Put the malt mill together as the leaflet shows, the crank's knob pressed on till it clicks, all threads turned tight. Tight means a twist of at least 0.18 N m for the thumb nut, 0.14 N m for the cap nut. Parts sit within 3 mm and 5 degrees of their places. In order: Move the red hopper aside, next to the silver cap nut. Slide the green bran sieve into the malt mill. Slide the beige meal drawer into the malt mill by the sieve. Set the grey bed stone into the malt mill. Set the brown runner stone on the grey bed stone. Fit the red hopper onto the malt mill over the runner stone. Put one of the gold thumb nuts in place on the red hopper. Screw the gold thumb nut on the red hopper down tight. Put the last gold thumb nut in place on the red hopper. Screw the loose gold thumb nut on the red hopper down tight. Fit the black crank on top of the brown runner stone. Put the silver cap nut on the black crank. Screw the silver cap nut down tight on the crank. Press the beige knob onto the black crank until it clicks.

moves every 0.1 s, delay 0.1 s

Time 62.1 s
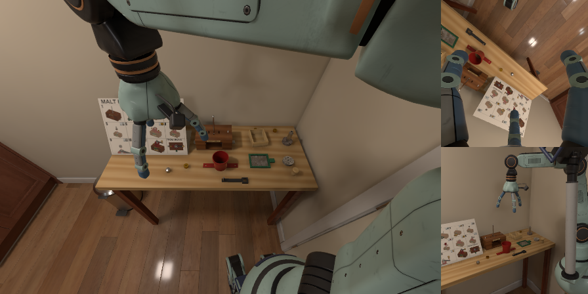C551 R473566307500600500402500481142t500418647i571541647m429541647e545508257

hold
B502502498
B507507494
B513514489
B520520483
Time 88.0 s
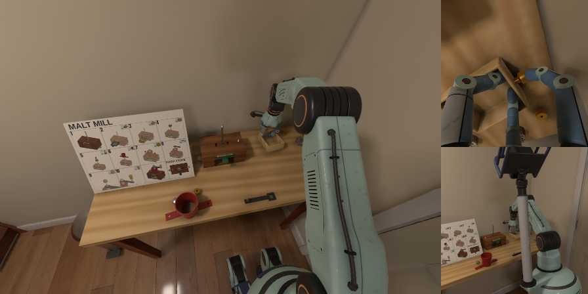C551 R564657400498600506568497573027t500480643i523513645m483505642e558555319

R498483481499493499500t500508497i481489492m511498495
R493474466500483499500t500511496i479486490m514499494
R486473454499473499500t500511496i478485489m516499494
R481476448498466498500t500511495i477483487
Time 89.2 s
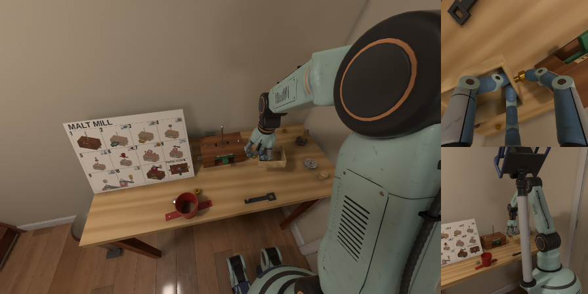C551 R541637348500600499439501579020t500484643i522514646m487501641e549519284

R474497462497458501500i477480486m516506495
R475499464497459501500
R475501466497459502500
R474503468497459503500t500510496i475488487m513496493
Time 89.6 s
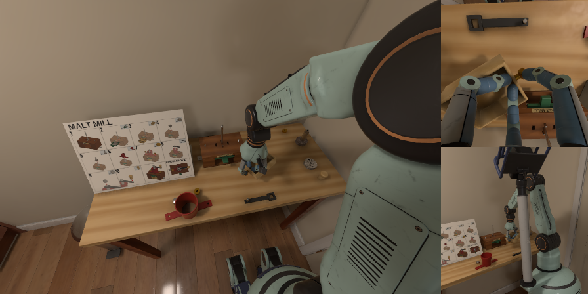C551 R529637330500600495402501520001t500491640i508499638m498507639e546513273

R474507470497459503500t500506498i489499496m505491496
R474512473497460503500t500491506i508510508m485502508
R482510483498472502500t500494504i502506505m493500505
R493504494t500493504i508508506m489504506
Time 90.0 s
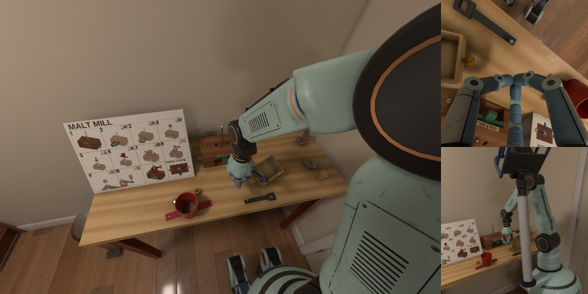C551 R519641319501600492406498465009t500485645i511505644m490506644e544513272

Ri505504503
Rt500498501
R500500500500500500500t500498501
hold
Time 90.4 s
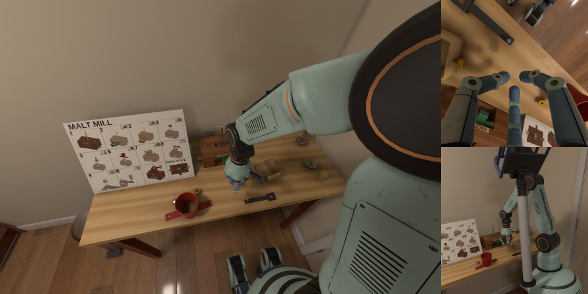C551 R518641318501600491407498464019t500482646i515509647m485509647e543513272

Rt500497500i502501500m498501500
R502498502500509499500t500487500i512507500m488507500
R505496505501521499500
R508497507501530498500
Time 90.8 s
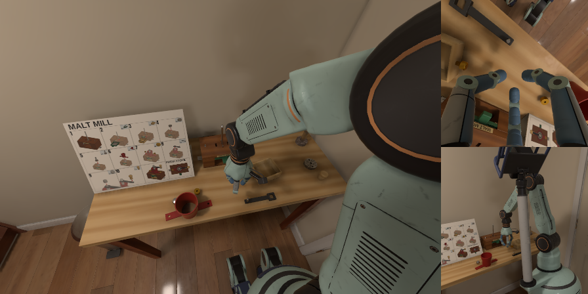C551 R519640319500600492402499478039t500471647i524514647m476513647e544513271

R510499509501536498500
R510500510501539498500m499501500
R510500510500541498500
R511501509500542498500
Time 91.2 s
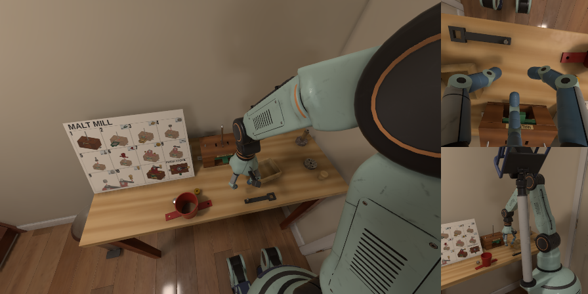C551 R523640323499600493404501528047t500469647i527516647m473516647e545513272

R511501509501541497500
R510501510501540497500
R510502510500540498500
R511503510500541499500
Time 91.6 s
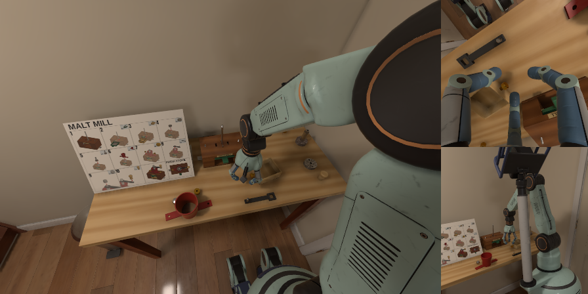C551 R527640327499600494439504579047t500469647i527516647m473516647e546514274

R511502510500542499500
R510502510500541498500
R510502509500540498500
R511503509500541499500
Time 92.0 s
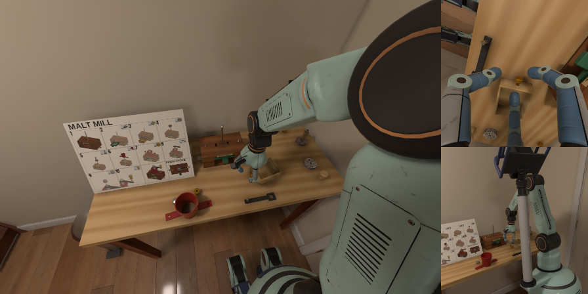C551 R533641332497600495505505600047t500469647i527516647m473516647e547515277

R511503510500542499500
R510503510500541499500
R510503510500541499500
R510503509499540499500
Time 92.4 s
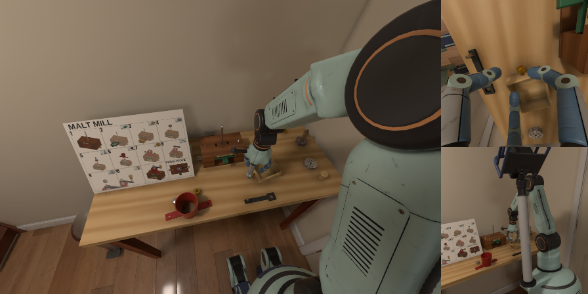C551 R537642336496600497557505582047t500469647i527516647m473516647e548516279

R510504509499538500500
R508506507500530500500
R505509505500521500500
R503508502500511500500
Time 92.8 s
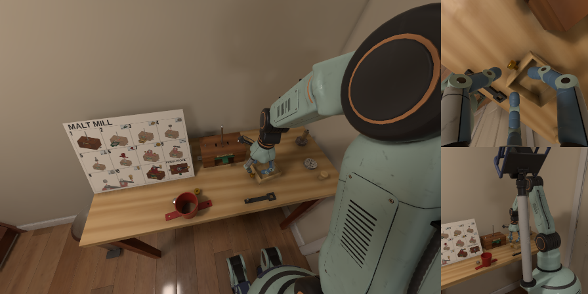C551 R540645339495600498590505544047t500469647i527516647m473516647e549517282

hold
hold
R500513500500500499500
R500525500
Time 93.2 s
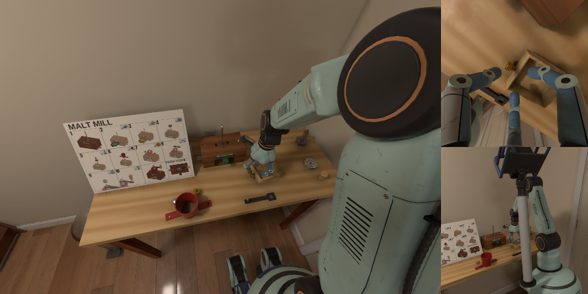C551 R541648340495600498592505538047t500469647i527516647m473516647e549519285

R500525500
R500518499i499500500
R500514498i502500501
R500515499t500501500i503500501m498499501
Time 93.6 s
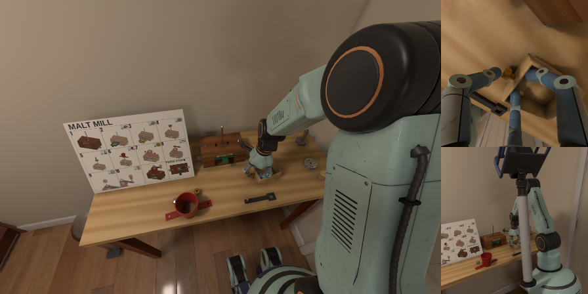C551 R541655340496600499592504538041t500469647i523515645m477515645e548522289

R500516499t500504499i498497500m502497500
Rt500508498i494495498m507495498
R499516498t500513495i486492494m514491494
Rt500510496i490494496m510494496
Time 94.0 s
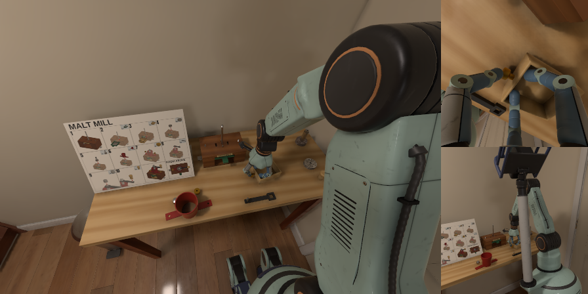C551 R541656340497600499592503538027t500473646i515511643m486511642e548523291

Rt500508497i499497500m499497500
Rt500509497i504496501m495496502
Rt500510497i504495501m496495501
Rt500511497i502493500m496493501
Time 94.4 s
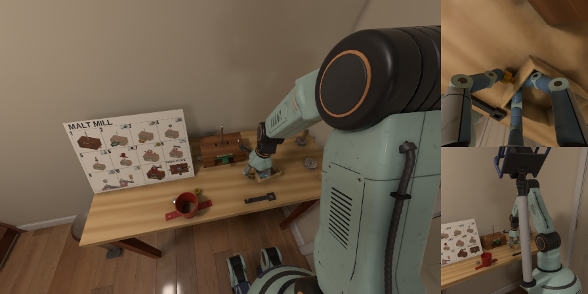C551 R541658340496600498592504538023t500473645i511511642m489511641e548524291

R500502499t500512496i502492500m497492500
R499494498500498500500t500513495i501492499m498492499
R496482496500493500500t500514495i500491498m499491499
R489466491499481500500t500515494i498490497m501490497
R482456486499469500500
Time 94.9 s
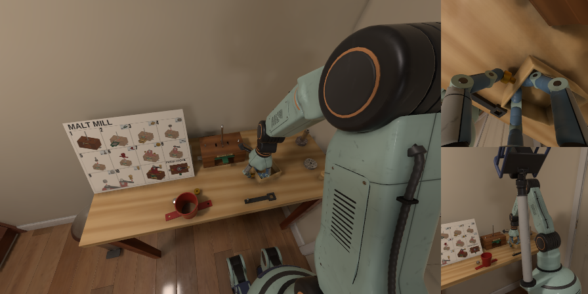C551 R540652338496600498589505546023t500473646i512511642m489510642e548519285

R478455483499463499500t500517493i497489496m502489496
R477459482499460499500
R477466482498459500500t500519491i496488495m503488495
R477473482497459501500
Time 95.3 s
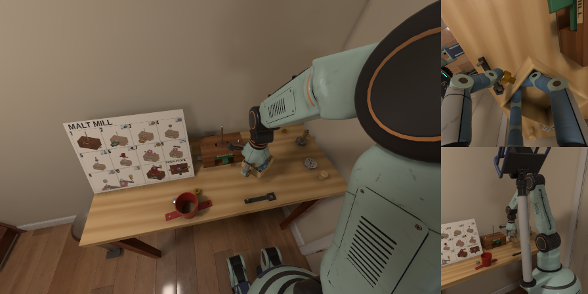C551 R530634331499600495550504586022t500472646i511510642m489510642e547512270

R477483482497459501500
R478497482497460501500
R480520484497464501500t500518492i497487495m503487496
R483540488497471501500
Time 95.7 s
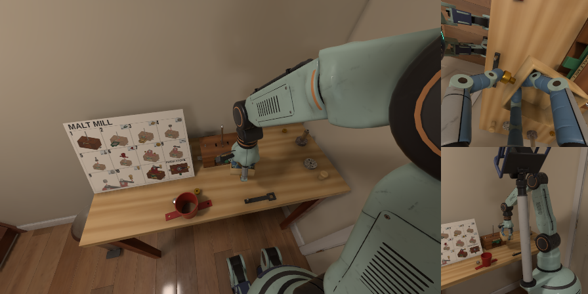C551 R521630323502600492492508599022t500473645i511510642m489510642e545512268

R490547493498482501500
R496543497500492501500t500519492i498487496m501487496
R499533498500497501500
R500523499
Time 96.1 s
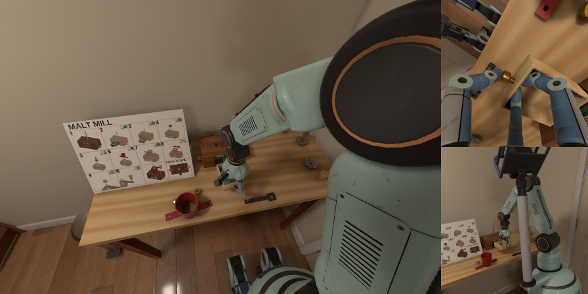C551 R517649320504599490469511594022t500472645i511510642m489509642e539518280

R500511500
R500503500
Ri499486496m500487496
hold
